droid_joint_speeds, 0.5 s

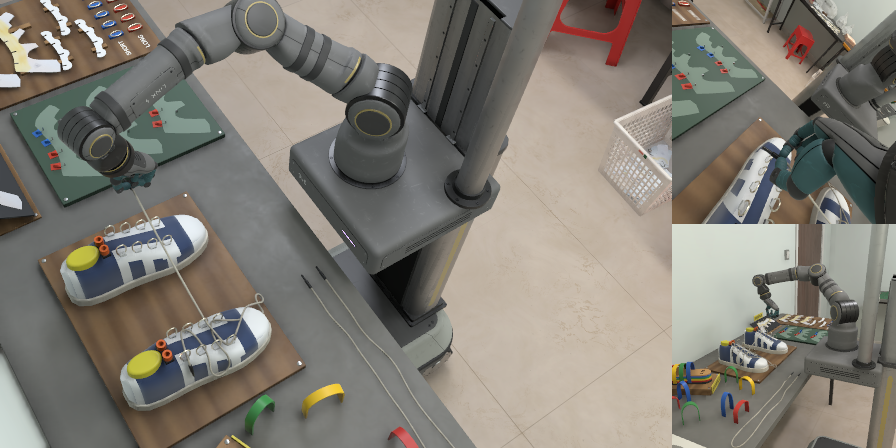R joints 47 55 63 74 134 -101 16, 486 -120 989, 26 -7 -96, -96 0 -26, 0, tips 15 33 90, 16 46 91, 5 37 53. Torso joints 576. Base. Camera 720 670 2103, -37 -41 -83, -82 56 9

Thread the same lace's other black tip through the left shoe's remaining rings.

[0.00, 0.00, 0.00, 0.00, 0.00, 0.00, 0.00, 1.00, 0.000, 0.000, 0.000, 0.000, 0.000, 0.000, 0.000, 0.000, 0.000, 0.000, 0.000, 0.000, 0.000]
